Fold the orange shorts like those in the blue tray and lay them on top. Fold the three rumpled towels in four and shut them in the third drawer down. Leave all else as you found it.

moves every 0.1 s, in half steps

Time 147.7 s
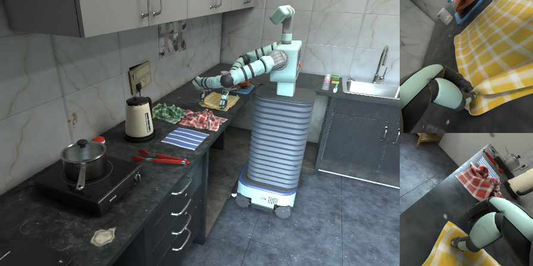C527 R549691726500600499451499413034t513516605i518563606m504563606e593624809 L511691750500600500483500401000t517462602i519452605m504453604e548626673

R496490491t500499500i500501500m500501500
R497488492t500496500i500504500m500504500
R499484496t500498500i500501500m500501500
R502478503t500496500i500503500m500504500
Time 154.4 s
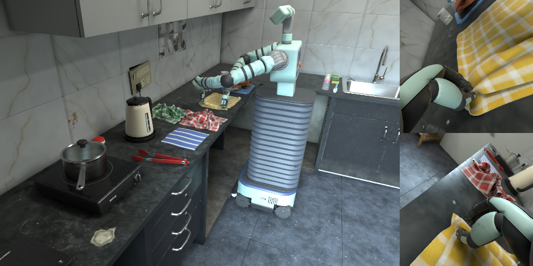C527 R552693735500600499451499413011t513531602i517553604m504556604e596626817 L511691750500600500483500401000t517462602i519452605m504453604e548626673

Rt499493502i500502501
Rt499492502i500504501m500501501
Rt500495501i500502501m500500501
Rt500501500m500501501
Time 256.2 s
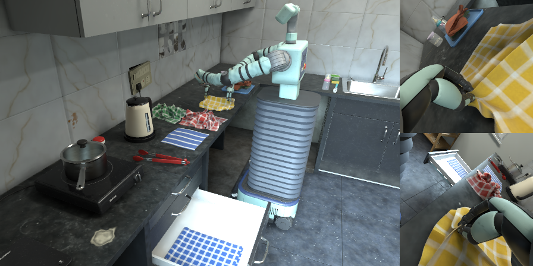C527 R561682745500600500459500409000t514538602i518545604m503548604e617620818 L520682763500600500460500409000t513463602i519453605m503455604e549626684

R502484499 L504484498
hold
Lt503476487
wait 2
Lm501508496
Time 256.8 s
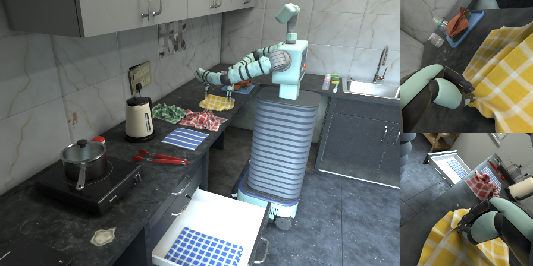C527 R561680745500600500459500409000t514538602i518545604m504546603e617619818 L520681763500600500459500409000t513463602i520454605m503455604e548626683

L504496498
R504504500 L504500498
R505514502 L504508498
R507522506 L504514498
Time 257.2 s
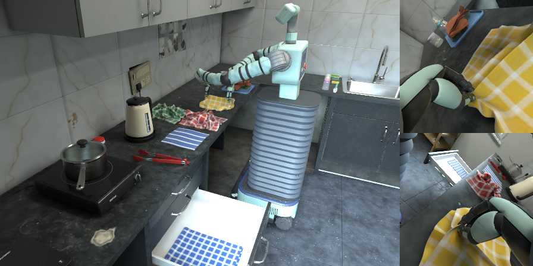C527 R562683745500600500460500409000t514538602i518545604m504546603e617620818 L520682763500600500459500409000t513463602i520454605m504454604e548626683

R507522506 L502516499
R505520506 L503516501
R505520506 L504516500
R507518506 L504514500
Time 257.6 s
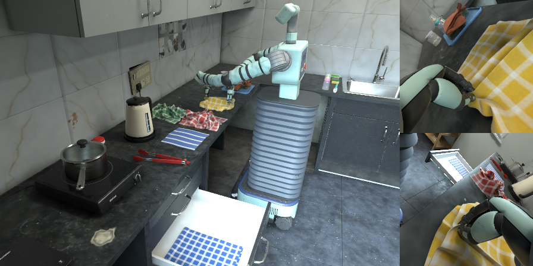C527 R563688747500600500460500409000t514538602i518545604m504546603e619623818 L520687764500600500459500409000t513463602i520454605m504454604e550628685

R506514504 L504514500
R504510503 L504516498
R503506501 L504516498
Rt502519490i498485493m500494497 L504510498
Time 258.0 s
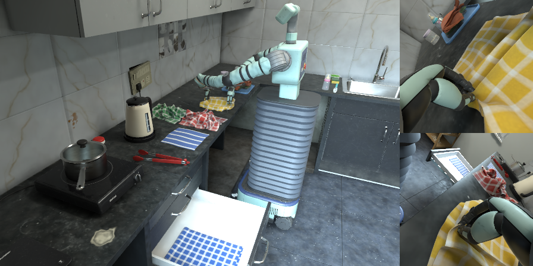C527 R563691748500600500459500409000t514538602i518545604m503546603e620624818 L521691764500600500459500409000t513463602i520454605m504454604e552629687

R504498498t500509496i499492497m500497499 L504502498
Rt499494502i499503501m500504502
Rt499489503i499507501m500506502
Rt499487503i498507501m500507502
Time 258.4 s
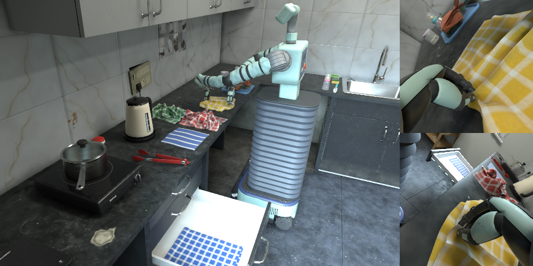C527 R564691747500600500459500409005t513532604i518549605m503550605e620625818 L521691764500600500459500409000t513463602i520454605m504454604e552629688

Rt500491502i499505501m500504501
Rt500497500i499501500m500501500
hold
Rt500498500i500502500m500502500
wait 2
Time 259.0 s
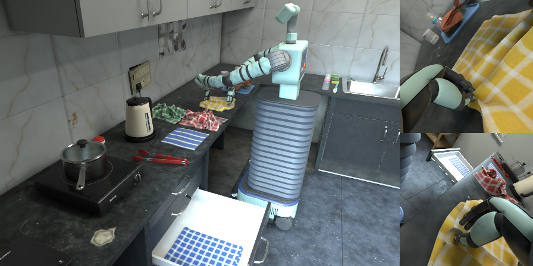C527 R564691747500600500459500409016t513525605i517554605m503554605e620624818 L521691764500600500459500409000t513463602i520454605m504454604e552629688

hold
Rt500496500i500504500m500504500
R504498498
hold
Rt500499500
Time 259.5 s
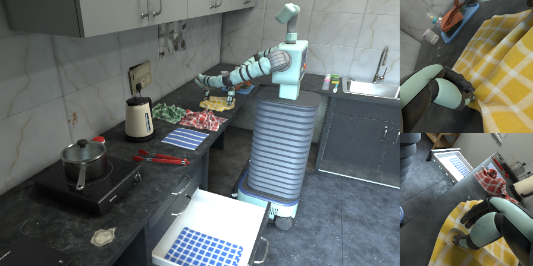C527 R564691747500600500459500409024t512521605i517558605m503558606e620625818 L521691764500600500459500409000t513463602i520454605m504454604e552629688

Rt500497500i500503500m500503500
hold
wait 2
Rt500496500i500503500m500503500
R501496497
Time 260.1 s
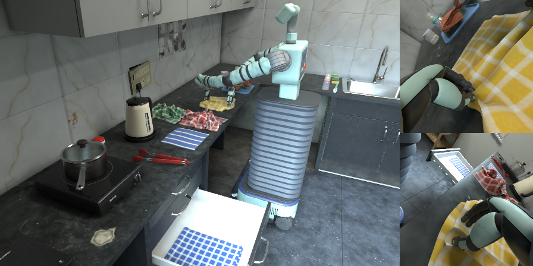C527 R564691747500600500459500409030t512518605i517561606m503561606e620625818 L521691764500600500459500409000t513463602i520454605m504454604e552629688

hold
R502496499
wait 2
Rt501497500i500503500m500504500
hold
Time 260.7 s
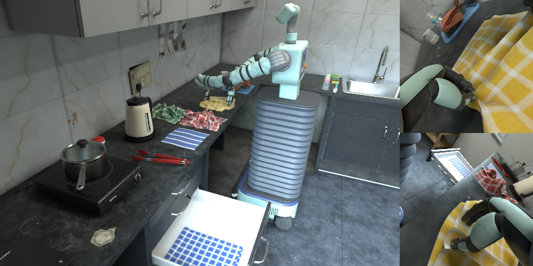C527 R564691747500600500459500409037t512514605i517564606m503564606e620624818 L521691764500600500459500409000t513463602i520454605m504454604e552629688

R504496498i500503500
hold
Rt500496500i500504500m500503500
hold
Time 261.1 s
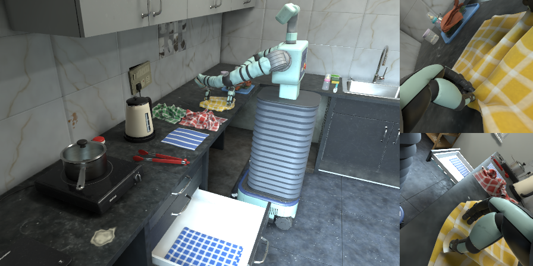C527 R564690747500600500459500409045t513511605i518568606m503568606e620624818 L521691764500600500459500409000t513463602i520454605m504454604e552629688

hold
hold
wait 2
R501500497
R503506496
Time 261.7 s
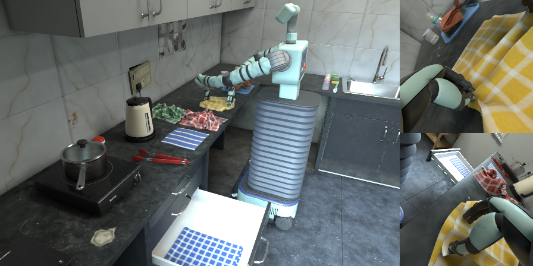C527 R564691747500600500459500409048t513509605i518570606m503570606e620625818 L521691764500600500459500409000t513463602i520454605m504454604e552629688

R504510498
R504508498
R504506498
R504504498
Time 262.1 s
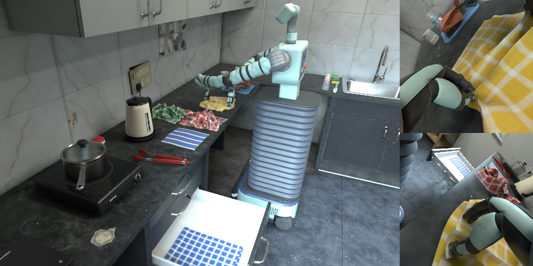C527 R564693747500600500459500409048t513509605i518570606m503570606e621626818 L521691764500600500459500409000t513463602i520454605m504454604e552629688

hold
R502502499m501500500 L502498499
hold
R502504499
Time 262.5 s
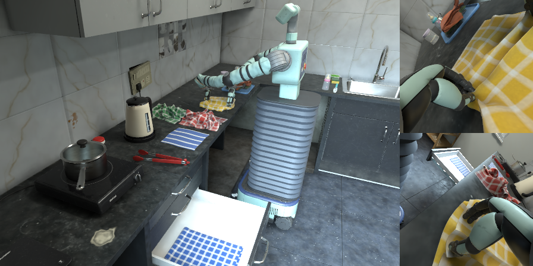C527 R564693747500600500459500409048t513509605i518570605m504569605e621626817 L521691764500600500460500409000t513463602i520454605m504454604e552629688

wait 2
Rm500501500
hold
Rt500503500i500498500m500499500
Rt500508500i500495500m500497500
Rt500514498i500492499m500495499
Rt501514498i500491499m500495499
Rt501512498i500491499m500494499
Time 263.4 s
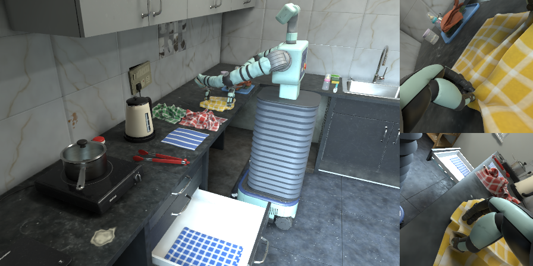C527 R564693747500600500459500409033t513519603i518564605m504565604e621626817 L521691764500600500459500409000t513463602i520454605m504454604e552629688

Rt500505500i500495500
Rt500501500m500497500
Rt500496501i500501500m500501501
Rt500492501i500504500m500503501
Rt499491501i500505501m500504501
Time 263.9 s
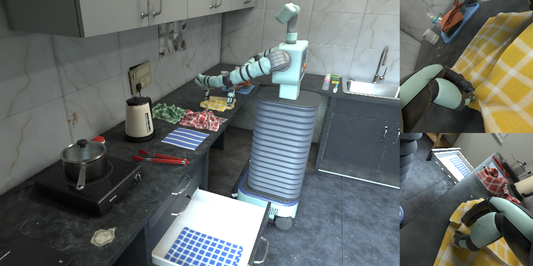C527 R564693747500600500459500409027t513521603i518560604m504562605e621626817 L521691764500600500459500409000t513463602i520454605m504454604e552629688

Rt499490501i500506501m500504501
Rt499491501i500505501
Rt500493501i500505501m500503501
hold
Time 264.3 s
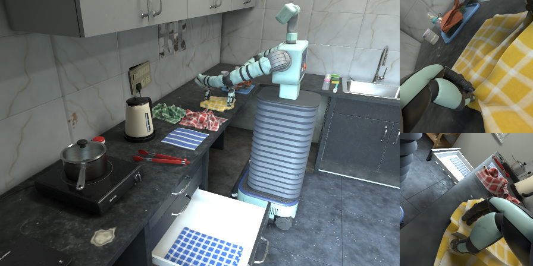C527 R564693747500600500459500409040t512512605i517565606m504565605e621626817 L521691764500600500459500409000t513463602i520454605m504454604e552629688

Rt501498500i500501500m500500501
Rt501504500i500498500m500499500
Rt501511499i500494499m500497499
Rt501517497i500490498m500495498
Rt502523495i500485497m500493498
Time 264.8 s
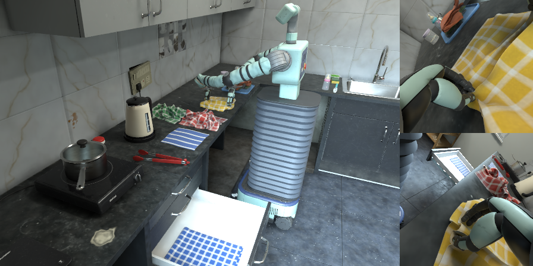C527 R564693747500600500459500409025t513522603i517559604m504562604e621626817 L521691764500600500459500409000t513463602i520454605m504455604e552629688

Rm500493499
Rt501510498m500495500
R504502498t500501501i500497500m500497501
Rt499497502i500499501
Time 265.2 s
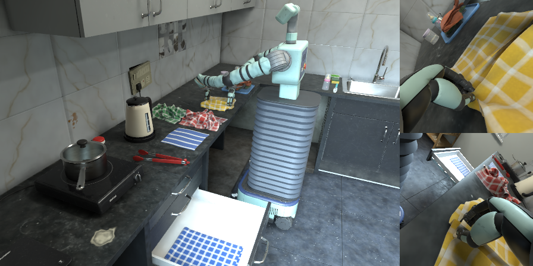C527 R564694747500600500459500409008t514533602i518552603m504556604e621626817 L521691764500600500459500409000t513463602i520454605m504455604e552629688

R502504499t499496502i500500501
Rt500496502i500501501
R503504501t500493502i500504501m500502501
Rt499489502i500507501m500504501
Rt499489502i500508501m500504501
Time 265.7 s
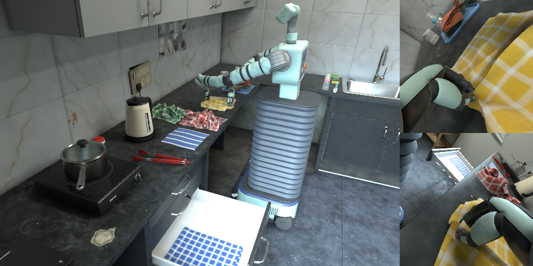C527 R564693747500600500459500409012t513529603i517553604m504556604e621626817 L521691764500600500459500409000t513463602i520454605m504454604e552629688

Rt499488501i500508501m500504501
Rt500489501i500506501m500503501
Rt500490501i500505501m500503501
R503504501t500492501i501505501
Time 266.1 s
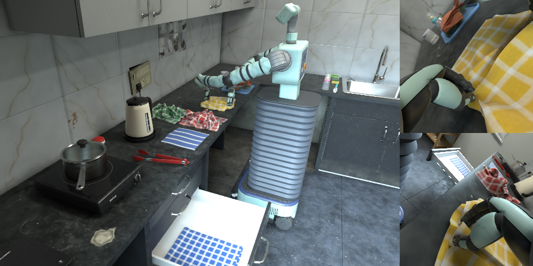C527 R564693747500600500459500409026t512520604i517558605m504559605e621626817 L521691764500600500459500409000t513463602i520454605m504455604e552629688

Rt500501500i500501500m500501500
Rt501510498i500496499m500497499
Rt502518496i500490498m500494499
Rt502524493i500486496m500492498
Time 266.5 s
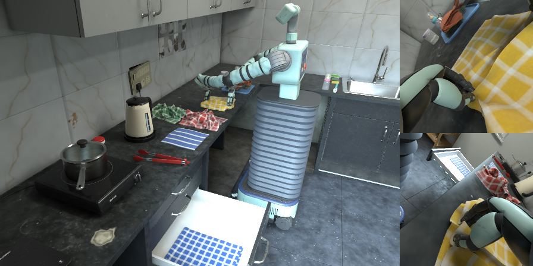C527 R564693747500600500459500409017t513526603i518555604m504557604e621626817 L521691764500600500459500409000t513463602i520454605m504455604e552629688

Rt502522492i499486496m500492498
Rt501513495
R504502498t501506499i500495499m500497500
Rt501502500i500497500m500498500
R502504499t500499501i500499500
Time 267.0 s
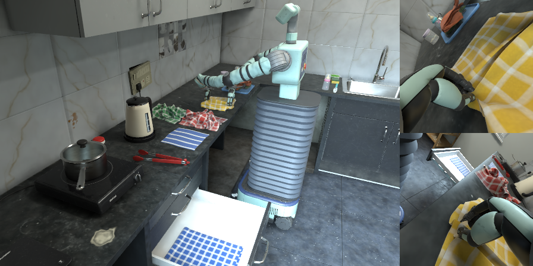C527 R564694747500600500459500409003t513535601i517549603m503553604e621626817 L521691764500600500460500409000t513463602i520454605m504455604e552629688

Rt500497502i500500501m500498501
Rt500497502m500499501
Rt500495502i500502501m500500501
Rt500493502i500503501m500501501
Rt500492502i501504501
Rt500497501i501503501
Rt500502500i501500500m500499500
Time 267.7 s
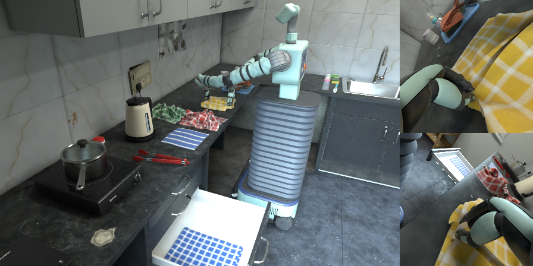C527 R564693747500600500459500409008t513530603i518550604m504552605e621626817 L521691764500600500459500409000t513463602i520454605m504455604e552629688

R504504498t500507498i500497499m500498499
Rt501508498i499496499
R502504499t502513495i499492497m500496498
Rt502516494i499491497m500495498
Rt503521489i500487494m500492497
Rt503522489i500486494
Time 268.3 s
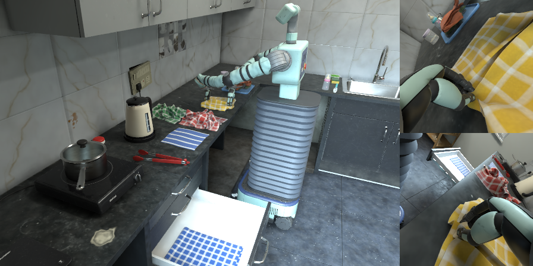C527 R564694747500600500459500409002t513535602i518548604m503551604e621626817 L521691764500600500459500409000t513463602i520454605m504455604e552629688

R502504499t503522489m501491497
Rt503522489i498485494
R504506498
Rt503523488m500491496
R504504498i498484493
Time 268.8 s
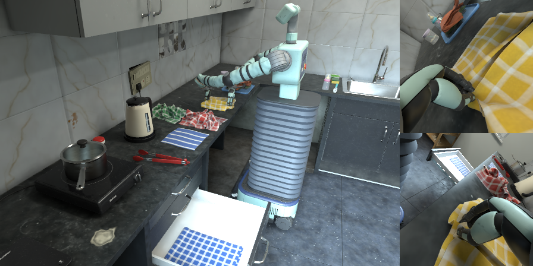C527 R564693747500600500459500409002t513535602i518548604m503550604e621626817 L521691764500600500460500409000t513463602i520454605m504455604e552629688

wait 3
Rt504524488
hold
hold
R502488499m501490496 L501482497
R502472499 L503468496
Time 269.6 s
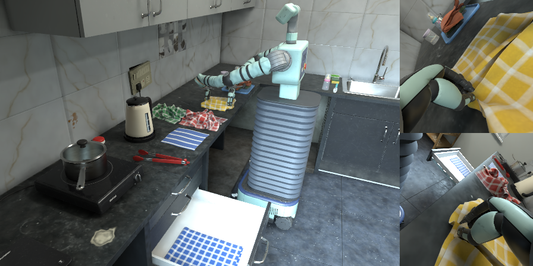C527 R564693747500600500459500409001t512535602i516548604m503551604e621626818 L521690764500600500459500409000t513463602i520454605m504455604e551629687

R501464497i500483492 L504464498
R501460497 L504462498
R503458496 L505462497
R504460498t503524487 L504462498
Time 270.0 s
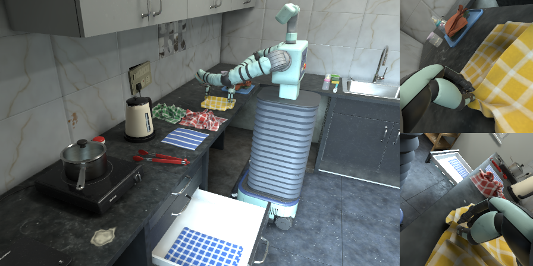C527 R564684747500600500459500409001t514535603i521547604m504551605e620621820 L521682764500600500460500409000t513463602i520454605m504455604e549627684

R502460499m500489495 L504462498
R501460497 L503462496
R501460497 L504462498e488480494
R501460497 L502460499
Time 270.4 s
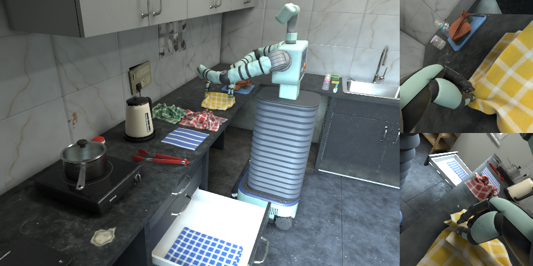C527 R564676747500600500459500409001t514535603i522547604m503550605e619616821 L521675764500600500460500409000t513463602i520454605m504454604e546624681

R501458497 L504460498
R503458496 L504460498
R504460498 L504460498
R504460498 L504460500
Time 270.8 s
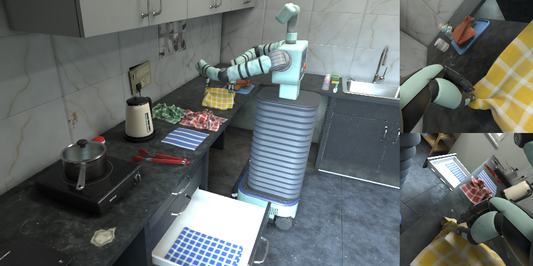C527 R564667746500600500459500409001t514535603i522547604m503550605e618610823 L522666764500600500459500409000t513463602i520454605m504454604e544620679

R501458497 L502458499
R501458497 L502458499
R501458497 L504458500
R501458497 L504458500
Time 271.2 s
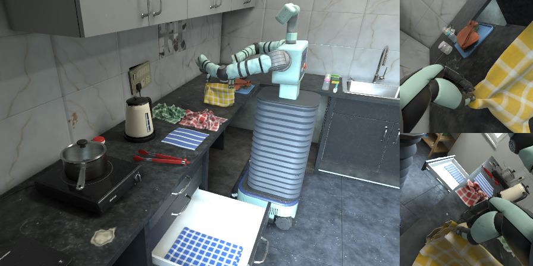C527 R564658746500600500459500409001t514535603i522547604m503550605e617604824 L522657764500600500460500409000t513463602i520454605m504454604e542616679

R504458498 L504458498
R504456498 L502458499
R501458497 L502458499
R501458497 L504456500
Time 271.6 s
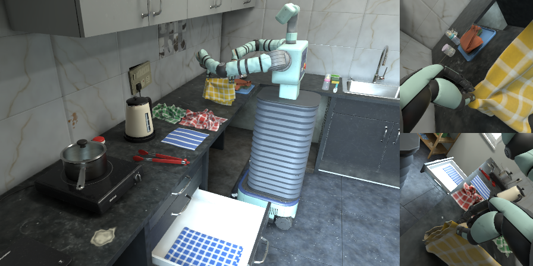C527 R564649746500600500459500409001t514535603i522547604m503550605e617598824 L522649764500600500459500409000t513463602i520454605m504454604e541612678

R503456496 L504456500
R503458496 L502458499
R502474499 L502472499
L504490498
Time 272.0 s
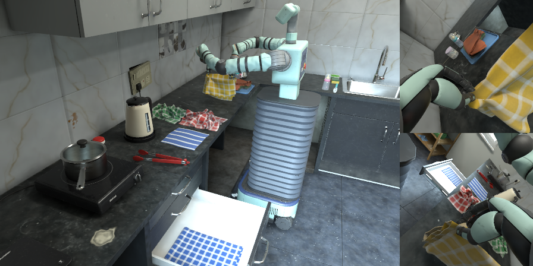C527 R564642746500600500459500409001t514535603i522547604m503550605e617593825 L522641764500600500460500409000t513463602i520454605m504454604e540608679

hold
hold
hold
hold
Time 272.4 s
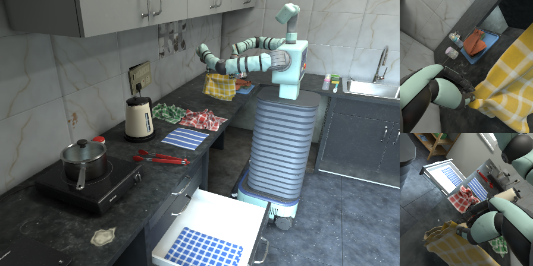C527 R564642746500600500459500409001t514535603i522547604m503550605e617593825 L522641764500600500460500409000t513463602i520454605m504454604e540608679

hold
L504498498
hold
hold
